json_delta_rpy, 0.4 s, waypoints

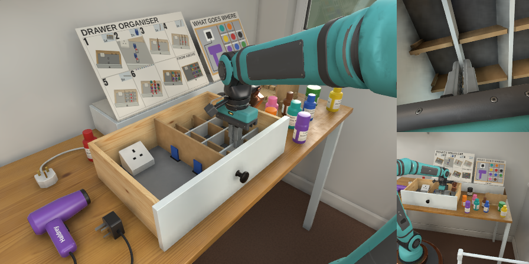R 450 16 68, 0 0 -100, 88 47 0, 5. Base. Camera -120 281 500, 82 -22 -53, -29 -96 -4

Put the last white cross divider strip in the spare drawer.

{"arm": {"position": {"x": -0.5, "y": 0.1, "z": -9.4}, "rotation": {"roll": 0.0, "pitch": 0.0, "yaw": -0.1}, "grip": 0.00}}
